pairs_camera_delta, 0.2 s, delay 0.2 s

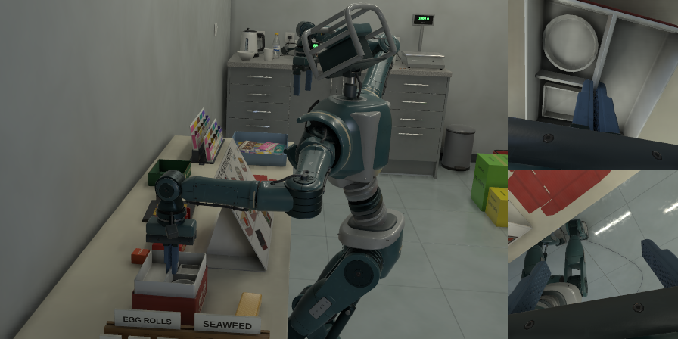R 173 -287 2159, -4 95 31, 41 -26 87, 110. L -197 235 1436, -4 95 31, -100 -6 7, 3. Base. Camera 774, 4 -95 -31

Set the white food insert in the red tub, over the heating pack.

R: position x=+0 y=+0 z=+0 | L: position x=-1 y=+29 z=+9 grip=-3 | base forward=+0 left=+0 turn_left=+0.0
